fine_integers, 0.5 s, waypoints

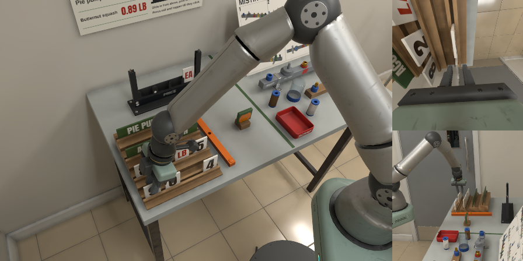R 578 -14 74, 20 16 -97, -62 78 1, 24. Camera 416 369 807, 8 -63 -77, -98 -17 4
57804,-1381,7438,-9526,27345,1313,2382

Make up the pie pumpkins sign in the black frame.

57831,-1395,7117,-9463,27325,1206,0
